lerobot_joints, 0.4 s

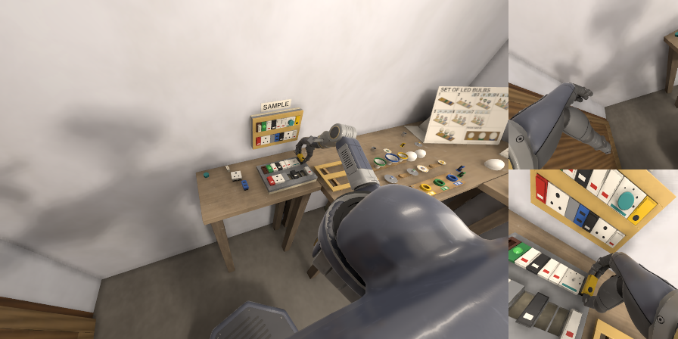R joints 84 57 -56 71 63 -66 -14, 478 -583 64, 11 11 -99, 96 -27 7, 39, tips 15 19 124, 24 73 125, 6 73 125, -10 42 56, -22 42 51. L joints 83 93 -46 114 92 -97 32, 390 321 314, 0 0 -100, -100 0 0, 96, tips 15 12 123, 21 -106 124, 4 -106 125, -13 -107 122, -28 -104 102. Torso joints 522. Base. Head -35 45. Camera 100 -47 587, 59 -40 -70, -57 -82 0
{"right_j1.pos": 84.5, "right_j2.pos": 56.8, "right_j3.pos": -56.1, "right_j4.pos": 70.5, "right_j5.pos": 63.0, "right_j6.pos": -66.4, "right_j7.pos": -13.9, "right_grip.pos": 41, "right_thumb_x.pos": 15.1, "right_thumb_y.pos": 19.2, "right_thumb_z.pos": 124.1, "right_index_x.pos": 23.6, "right_index_y.pos": 73.1, "right_index_z.pos": 125.0, "right_middle_x.pos": 6.0, "right_middle_y.pos": 73.1, "right_middle_z.pos": 125.1, "right_ring_x.pos": -10.1, "right_ring_y.pos": 42.2, "right_ring_z.pos": 56.0, "right_little_x.pos": -21.8, "right_little_y.pos": 41.5, "right_little_z.pos": 50.6, "left_j1.pos": 82.9, "left_j2.pos": 93.3, "left_j3.pos": -46.1, "left_j4.pos": 113.9, "left_j5.pos": 91.6, "left_j6.pos": -97.3, "left_j7.pos": 31.7, "left_grip.pos": 100, "left_thumb_x.pos": 15.1, "left_thumb_y.pos": 12.0, "left_thumb_z.pos": 123.1, "left_index_x.pos": 21.1, "left_index_y.pos": -105.7, "left_index_z.pos": 124.2, "left_middle_x.pos": 4.0, "left_middle_y.pos": -106.2, "left_middle_z.pos": 125.3, "left_ring_x.pos": -12.5, "left_ring_y.pos": -106.9, "left_ring_z.pos": 121.5, "left_little_x.pos": -28.1, "left_little_y.pos": -104.4, "left_little_z.pos": 102.2, "t1.pos": 522.3, "forward.pos": 0.0, "left.pos": 0.0, "turn_left.pos": 0.0, "pan.pos": -34.6, "tilt.pos": 44.6}

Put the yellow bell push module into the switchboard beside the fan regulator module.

{"right_j1.pos": 84.4, "right_j2.pos": 56.4, "right_j3.pos": -56.3, "right_j4.pos": 70.5, "right_j5.pos": 62.7, "right_j6.pos": -66.0, "right_j7.pos": -13.9, "right_grip.pos": 25, "right_thumb_x.pos": 16.2, "right_thumb_y.pos": 36.5, "right_thumb_z.pos": 120.5, "right_index_x.pos": 22.7, "right_index_y.pos": 63.5, "right_index_z.pos": 123.2, "right_middle_x.pos": 6.4, "right_middle_y.pos": 64.3, "right_middle_z.pos": 122.2, "right_ring_x.pos": -10.6, "right_ring_y.pos": 41.7, "right_ring_z.pos": 56.7, "right_little_x.pos": -21.4, "right_little_y.pos": 41.5, "right_little_z.pos": 50.6, "left_j1.pos": 82.9, "left_j2.pos": 93.3, "left_j3.pos": -46.1, "left_j4.pos": 113.9, "left_j5.pos": 91.6, "left_j6.pos": -97.3, "left_j7.pos": 31.7, "left_grip.pos": 100, "left_thumb_x.pos": 15.1, "left_thumb_y.pos": 12.0, "left_thumb_z.pos": 123.1, "left_index_x.pos": 21.1, "left_index_y.pos": -105.7, "left_index_z.pos": 124.2, "left_middle_x.pos": 4.0, "left_middle_y.pos": -106.2, "left_middle_z.pos": 125.3, "left_ring_x.pos": -12.5, "left_ring_y.pos": -106.9, "left_ring_z.pos": 121.5, "left_little_x.pos": -28.1, "left_little_y.pos": -104.4, "left_little_z.pos": 102.2, "t1.pos": 522.3, "forward.pos": 0.0, "left.pos": 0.0, "turn_left.pos": 0.0, "pan.pos": -34.6, "tilt.pos": 44.6}
